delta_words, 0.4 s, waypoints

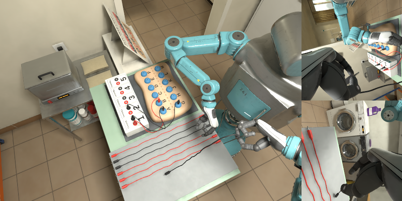R 213 868 264, -49 80 -35, 57 -1 -82, 18, tips 15 24 125, 15 70 126, 7 44 74. L 259 604 162, -84 55 -5, 6 0 -100, 1, tips 18 -34 106, 19 -56 108, 6 -45 64. Base. Camera 1896, -3 89 45, 100 3 0

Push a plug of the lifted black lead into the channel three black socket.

R right 21 down 16 near 40 cw 1 open 1t500500500i500500500m500500500 L left 9 up 44 near 4 tipleft 1 close 1t500491496i502509494m500500500 B500500500
